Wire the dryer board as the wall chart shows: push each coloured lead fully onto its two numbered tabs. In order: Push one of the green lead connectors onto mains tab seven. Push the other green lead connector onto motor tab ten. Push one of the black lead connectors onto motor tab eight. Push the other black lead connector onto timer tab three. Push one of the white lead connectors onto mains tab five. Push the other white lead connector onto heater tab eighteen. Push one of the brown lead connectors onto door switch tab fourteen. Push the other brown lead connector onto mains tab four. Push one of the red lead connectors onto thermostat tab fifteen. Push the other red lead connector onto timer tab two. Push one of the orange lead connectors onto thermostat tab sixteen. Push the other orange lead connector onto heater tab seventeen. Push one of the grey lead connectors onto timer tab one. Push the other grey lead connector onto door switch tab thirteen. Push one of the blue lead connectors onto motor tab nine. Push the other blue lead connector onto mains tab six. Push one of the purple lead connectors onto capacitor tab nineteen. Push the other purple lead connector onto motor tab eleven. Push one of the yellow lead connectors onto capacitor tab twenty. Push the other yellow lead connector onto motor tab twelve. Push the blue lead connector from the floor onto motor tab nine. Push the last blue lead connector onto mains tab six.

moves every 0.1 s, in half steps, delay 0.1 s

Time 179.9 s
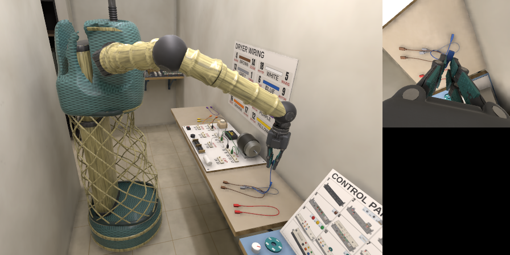C526 R598644463499600499582500443011e491533454

R513528471497580503500e530508526
R509530473497580503500
R505534474496578505500
R504540476498578506500
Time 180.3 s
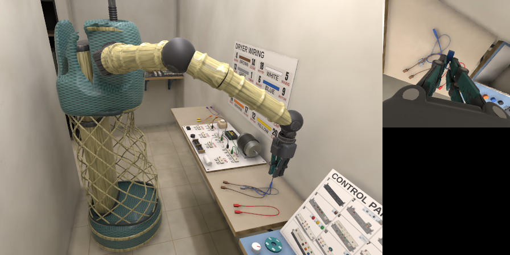C526 R601651456494600499535501406011e498536460

R508546477499580506500
R509548478499580506500
R511550481501580507500
R513552484502576505500
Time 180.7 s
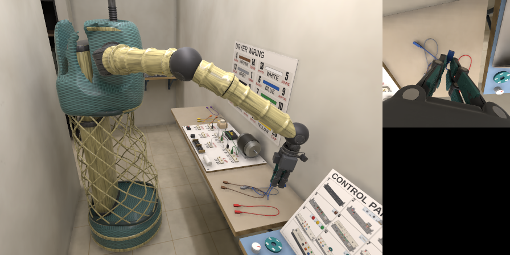C526 R602661450489599503475500403011e504544465

R515558485502570505500
R513558490503548503500
R508552497502524501500
R503536499
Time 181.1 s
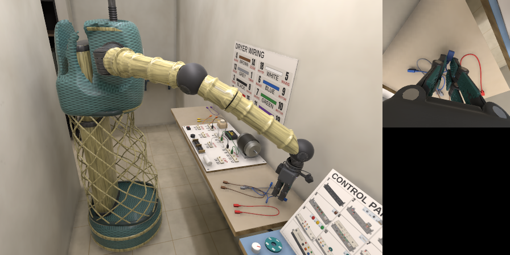C526 R605673447488599511433500426011e510559470

R501520503498502499500
R499506502
hold
hold
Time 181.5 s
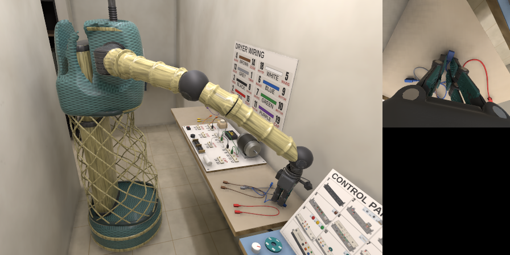C526 R606679447488599511429500429011e511564471

hold
R499498502500500500514
hold
hold
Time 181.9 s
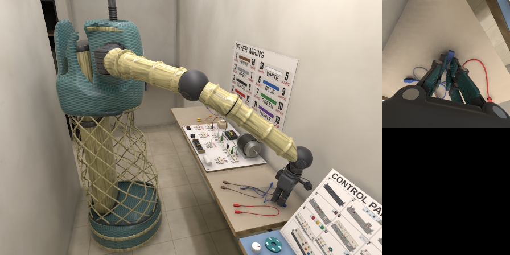C526 R606679447489599511429500429015e511564471

hold
R499492502
R499480502499500497500
R498456506496500494500
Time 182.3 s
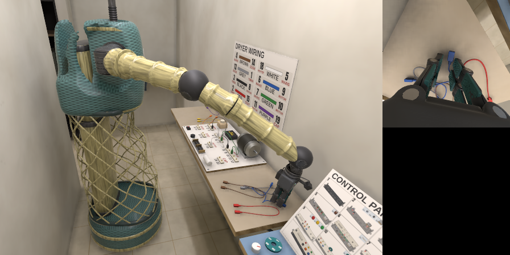C526 R606678447488599511429500429026e511564471

R493428512492502492500
R477422534491510492500e457402458
R458434567492520494500e444406452
R446450590493526495500e451410466
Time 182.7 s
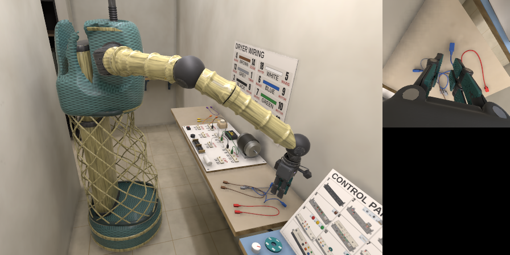C526 R604666450494600506427500431026e505547465

R441462601493528495500
R441472601494528498500
R445476592496524498500
R456480572496520498500
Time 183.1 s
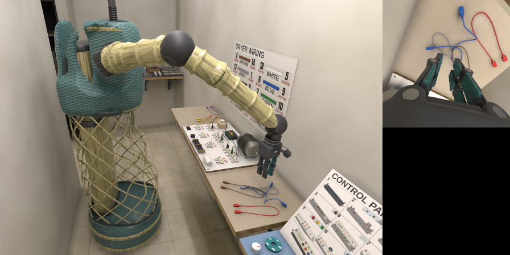C526 R592658471499600502415500447026e496528460

R471488548497514501500
R484494528499508502500
hold
hold
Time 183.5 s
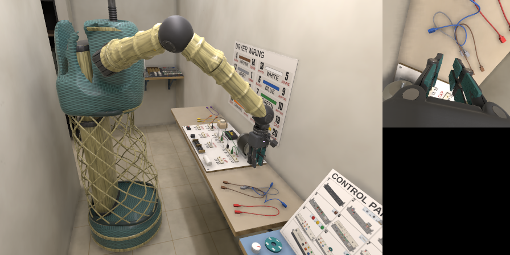C526 R585655482501600500410500457026e495519463

hold
hold
hold
R497498501500492500500
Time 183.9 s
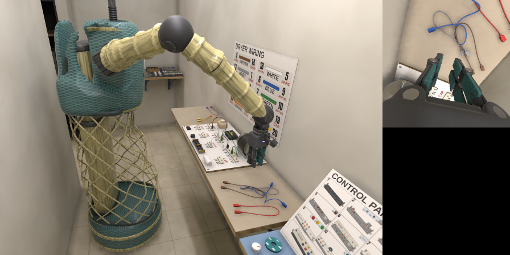C526 R585655482500600500410500457026e495519463

R496500500500480500500
R489502500500464500500
R486504498502448501500
R482506497501434503500
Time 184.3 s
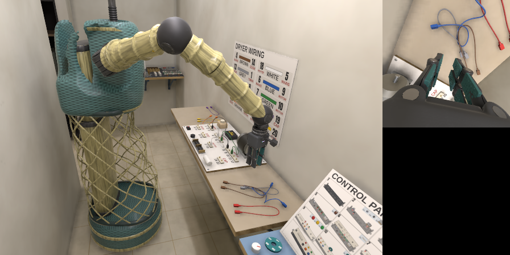C526 R583655482500600500420500440026e493520461

R478508495501424503500
R479506498502422501500
R479506498500422500500e481514479
R480506496500420500500e484512482
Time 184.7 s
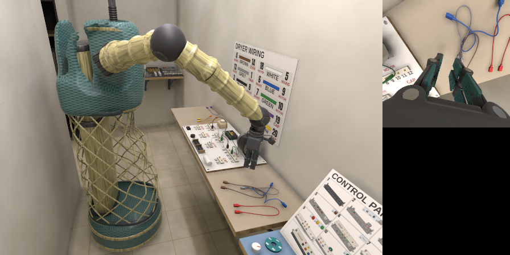C526 R579657481499600501465500406026e489525455

R478506495499420502500
R478506495499420502500
R479506498499420502500
R479506498499420502500
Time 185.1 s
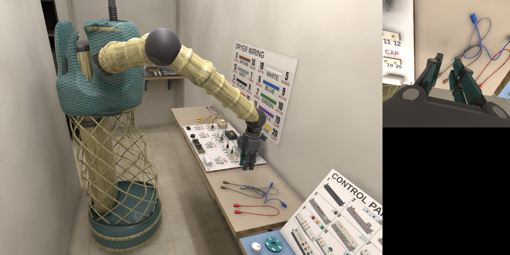C526 R575658480498600499525500403026e485528451

R478508495499422502500
R478506495499422502500
R479506498499422502500
R480506496497420501500
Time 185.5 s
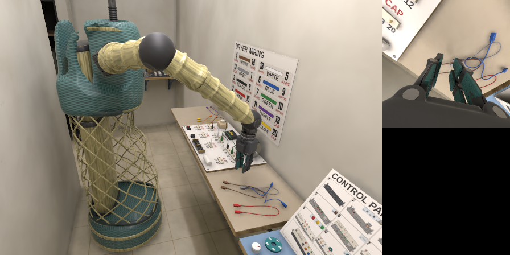C526 R570660479498600497575500434026e481531447

R480508496497420501500
R479508498499420502500
R480508496499422502500
R480508496498422499500
